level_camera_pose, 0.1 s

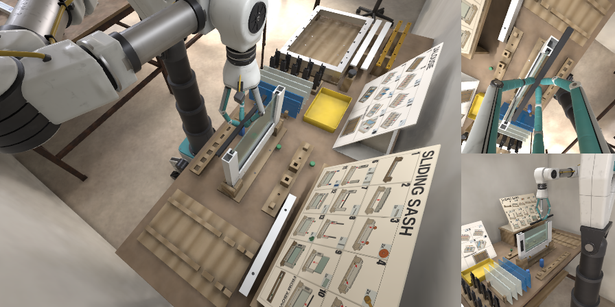R -3 495 393, -2 100 -3, -83 0 56, 12, tips 0 -14 200, 9 7 199, -10 7 199. Base. Camera 1590, -6 86 51, 100 7 0
R499624348498600497417500556012t500500500i500500500m500500500 B500500500

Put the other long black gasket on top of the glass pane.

R508625358498600497417500555000t500507498i495493498m504495499
